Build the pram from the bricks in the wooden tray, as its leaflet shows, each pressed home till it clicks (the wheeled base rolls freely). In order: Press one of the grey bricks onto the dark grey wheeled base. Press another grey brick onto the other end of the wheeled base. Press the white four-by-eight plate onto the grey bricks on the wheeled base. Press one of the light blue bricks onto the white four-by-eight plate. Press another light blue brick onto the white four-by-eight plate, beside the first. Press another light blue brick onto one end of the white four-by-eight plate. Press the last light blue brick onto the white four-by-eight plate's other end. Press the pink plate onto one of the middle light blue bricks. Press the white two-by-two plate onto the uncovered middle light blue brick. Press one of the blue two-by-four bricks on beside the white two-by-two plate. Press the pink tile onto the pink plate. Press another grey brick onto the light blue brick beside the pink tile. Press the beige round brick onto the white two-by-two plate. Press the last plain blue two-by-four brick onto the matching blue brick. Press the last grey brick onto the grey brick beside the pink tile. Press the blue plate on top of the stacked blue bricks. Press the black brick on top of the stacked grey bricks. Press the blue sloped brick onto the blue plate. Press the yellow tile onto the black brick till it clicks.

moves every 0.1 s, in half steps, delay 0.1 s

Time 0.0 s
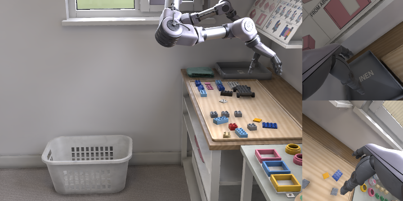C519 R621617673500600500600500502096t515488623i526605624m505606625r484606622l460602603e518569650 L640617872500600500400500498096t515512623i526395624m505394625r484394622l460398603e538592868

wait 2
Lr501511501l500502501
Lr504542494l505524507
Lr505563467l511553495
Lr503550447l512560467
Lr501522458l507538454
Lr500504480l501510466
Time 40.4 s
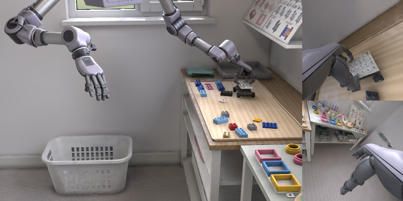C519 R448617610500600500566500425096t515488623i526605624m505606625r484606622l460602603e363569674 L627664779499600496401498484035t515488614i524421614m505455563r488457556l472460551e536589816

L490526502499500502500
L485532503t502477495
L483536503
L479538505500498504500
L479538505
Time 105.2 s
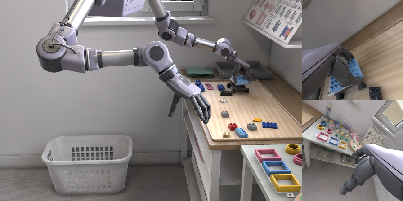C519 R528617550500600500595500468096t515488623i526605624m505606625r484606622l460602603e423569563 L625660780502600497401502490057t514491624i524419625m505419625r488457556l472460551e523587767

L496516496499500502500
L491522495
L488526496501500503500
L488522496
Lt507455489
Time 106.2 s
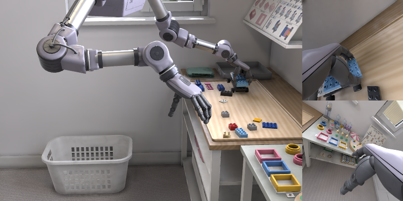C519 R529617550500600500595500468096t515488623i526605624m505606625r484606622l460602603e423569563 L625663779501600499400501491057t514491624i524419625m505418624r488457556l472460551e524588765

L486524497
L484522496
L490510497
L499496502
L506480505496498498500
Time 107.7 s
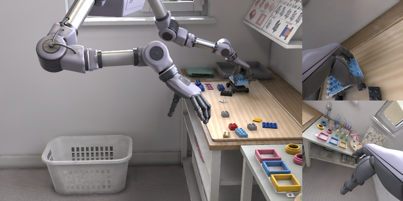C519 R528617550500600500595500468096t515488623i526605624m505606625r484606622l460602603e423569563 L625661780502600498401502490057t516491624i524419625m505419625r488457556l472460551e524587767

hold
hold
hold
L502498501
L502496501t502454488
L503492499
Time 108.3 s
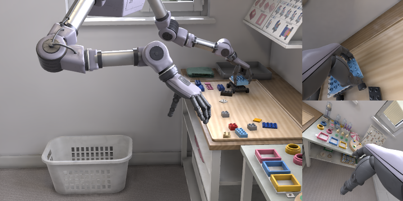C519 R528617550500600500595500468096t515488623i526605624m505606625r484606622l460602603e423569563 L625661780502600498401502490057t515491624i524419625m505419625r488457556l472460551e524587767

L501488498
L500484500
L499484502
L500490500
L501494498500502500500
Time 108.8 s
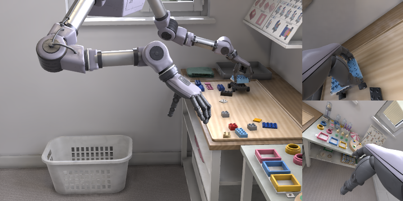C519 R528617550500600500595500468096t515488623i526605624m505606625r484606622l460602603e423569563 L625658780502600498401502490057t512491624i524419625m505418625r488457556l472460551e522586769

Lt506455488
hold
hold
L504502496
L509504487496500500500
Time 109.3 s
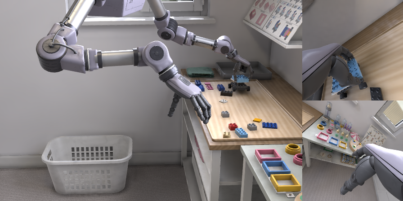C519 R528617550500600500595500468096t515488623i526605624m505606625r484606622l460602603e423569563 L625657780502600497400502491057t512491624i524419625m505418625r488457556l472460551e522586769

L509506473493500501500
L508506466493500501500
L507504459491500500500
L506504458489500499500
L502506461489500499500
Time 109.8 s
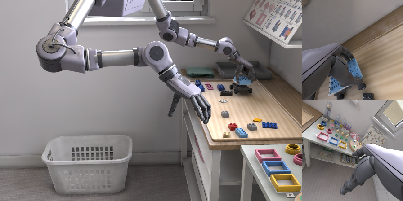C519 R528617550500600500595500468096t515488623i526605624m505606625r484606622l460602603e423569563 L627658772502600491400501490057t513491624i524419625m505419625r488457556l472460551e525587765

L502504470487500498500t506455488
L500502482480500499500
L498502495478500500500
L500502504476500499500
L499500506473500500500
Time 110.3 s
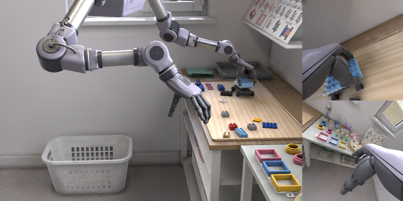C519 R528617550500600500595500468096t515488623i526605624m505606625r484606622l460602603e423569563 L628659765503597477400501490057t513491624i524419625m505418625r488457556l472460551e525588764

L500498509473500500500
L500498509476500499500
L499502506478500500500
L499502506479500501500
L500500504482500500500
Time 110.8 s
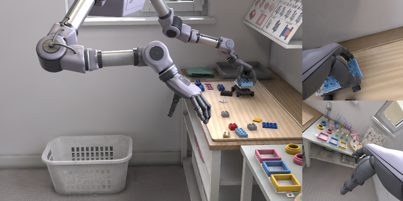C519 R528617550500600500595500468096t515488623i526605624m505606625r484606622l460602603e423569563 L627659766504589456400500490057t514491624i524419625m505419625r488457556l472460551e529583769

L500498504485500499500
L501498503491500500500
hold
hold
hold
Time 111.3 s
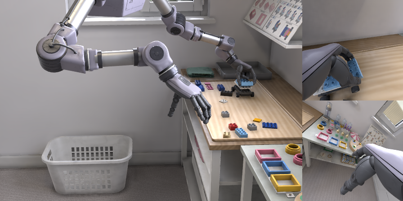C519 R528617550500600500595500468096t515488623i526605624m505606625r484606622l460602603e423569563 L628659766504584446400499490057t514491624i524419625m505419625r488457556l472460551e533580770

L500496500
L500492500
L499486502
L500482500
L499478488506500501500
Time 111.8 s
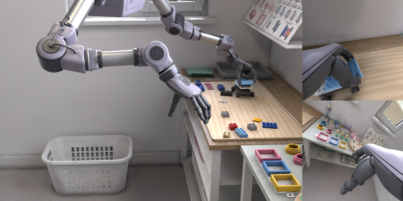C519 R528617550500600500595500468096t515488623i526605624m505606625r484606622l460602603e423569563 L628657766504584446400499490057t514491624i524419625m505419625r488457556l472460551e532580771

L500478473515500501500t507455488
L498490454523500503500
L499506444529500501500
L499520439531502500500
L499530439533502501500
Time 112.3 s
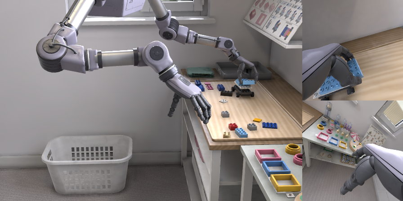C519 R528617550500600500595500468096t515488623i526605624m505606625r484606622l460602603e423569563 L627655757503593463400499490057t516491624i524419625m505419625r488457556l472460551e524586768

L500542442530500502500
L501552449529500501500t503455488
L498554463521500502500
L499550479511500501500
L501540494504500500500
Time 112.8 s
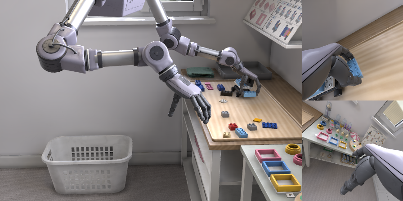C519 R528617549500600500595500468096t515488623i526605624m505606625r484606622l460602603e423569563 L627667745501599485400500491057t515491624i524419625m505419625r488457556l472460551e525594748

L499530497
L500522500
L499518502
L500512500
L500508500
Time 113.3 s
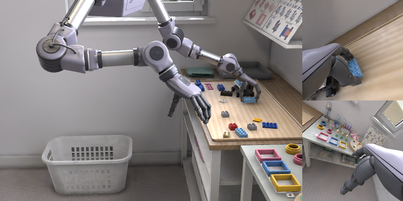C519 R528617550500600500595500468096t515488623i526605624m505606625r484606622l460602603e423569563 L627674745501599487400500491057t515491624i524419625m505419625r488457556l472460551e528594744

hold
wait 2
Lt501476497i499512499m500511498
Lt499500500i500501500m500501500
Lt500501500i500499500m500499500
hold
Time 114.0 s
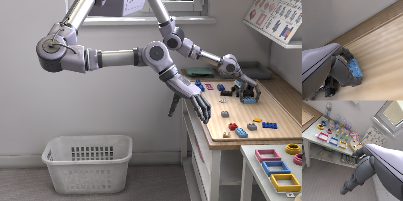C519 R528617550500600500595500468096t515488623i526605624m505606625r484606622l460602603e423569563 L627675745501599487400500491060t514493624i524419626m505418625r488457556l472460551e529593743

Lt501499500i500499500m500499500
Lt501500500i500499500m500499500
Lt501503500i500495500m500495500
Lt500506500i501492500m500492500r500502505l500501504
Lt500506500i501490500m500490500r500501505l501503505
Lt500503500i501494500m500494500r500501505l501502506
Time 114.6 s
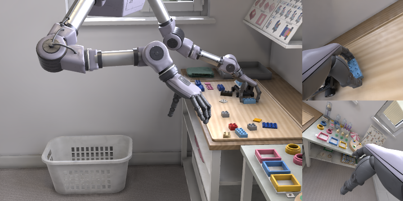C519 R528617550500600500595500468096t515488623i526605624m505606625r484606622l460602603e423569563 L627675745501599487400500491069t515497624i524413626m505412625r488458557l472460551e529593743

Li500498500m500498500r500501505l500501505
Lt500499500i500501500m500501500r500501505
Lr500501504l500500502
hold
L500500500503502499500
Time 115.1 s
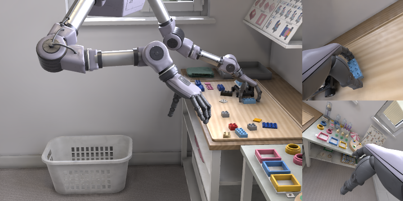C519 R528617550500600500595500468096t515488623i526605624m505606625r484606622l460602603e423569563 L627675745501599487400500491077t515500624i525408626m505407625r489460565l473462559e529593743

L500500500506502501500
L498502499509502500500
L498502499513502500500
L498502499514502503500
L500500500513502502500
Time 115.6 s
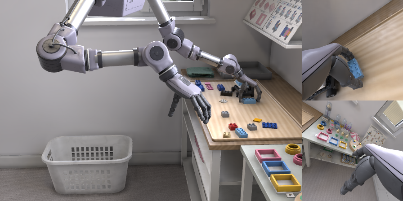C519 R528617550500600500595500468096t515488623i526605624m505606625r484606622l460602603e423569563 L627675745501600493400500492077t515499624i525408626m505408625r489460566l473462559e528594742

L500500500509500500500
hold
hold
hold
hold
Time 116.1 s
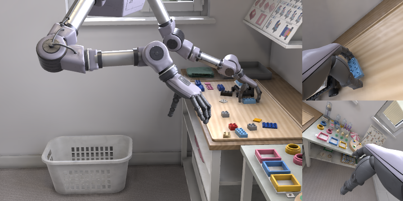C519 R528617550500600500595500468096t515488623i526605624m505606625r484606622l460602603e423569563 L627675745500600500400500493077t515499624i525408626m505408625r489460566l473462559e528594740

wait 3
L499500497500498500500
L500500496500496500500
hold
hold
L500498500
hold
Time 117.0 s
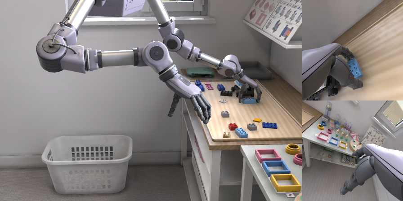C519 R528617550500600500595500468096t515488623i526605624m505606625r484606622l460602603e423569563 L627675745500600500400500491077t515499624i525408626m505408625r489460566l473462559e528594739

hold
Lt500497500i500501500m500502500
Lt500494500i500504500m500505500
Lt500494500m500505500
Lt500494500i500504500m500505500
Lt500495500i500504500m500505500
